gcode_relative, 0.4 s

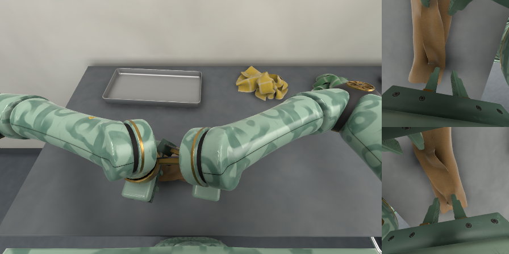R 305 -39 908, 24 -5 -97, 95 -17 25, 28. L 291 85 896, 10 -2 -99, -98 17 -11, 28. Base. Head 0 55. Camera 156 0 1317, 57 0 -82, 0 -100 0

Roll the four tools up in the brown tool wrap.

T1 G91 G1 X-14.3 Y1.8 Z7.5 A2.2 B9.7 C0.2 S28.5
T2 G91 G1 X-14.3 Y1.4 Z6.8 A2.0 B9.6 C0.1 S28.4
